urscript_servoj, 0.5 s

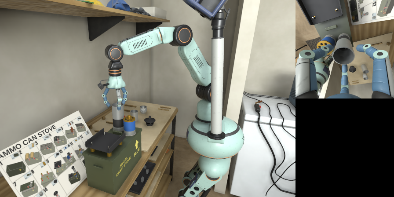R joints -43 24 80 -5 72 90, 399 364 319, 0 0 -100, 70 -72 0, 69, tips 0 -43 147, 36 21 146, -37 21 147. Torso joints 303. Base. Camera -66 1107 659, 35 -87 -34, -93 -37 0
servoj([-0.7556, 0.4170, 1.3970, -0.0788, 1.2524, 1.5758])
rq_move(131)
set_thumb([0.000, -0.043, 0.147])
set_index([0.036, 0.021, 0.146])
set_middle([-0.037, 0.021, 0.147])
set_torso([0.303])
set_base([0.000, 0.000, 0.0000])

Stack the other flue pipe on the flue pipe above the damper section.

servoj([-0.7598, 0.4027, 1.3441, -0.0775, 1.3197, 1.5744])
set_index([0.037, 0.021, 0.146])
set_base([0.000, 0.000, 0.0001])
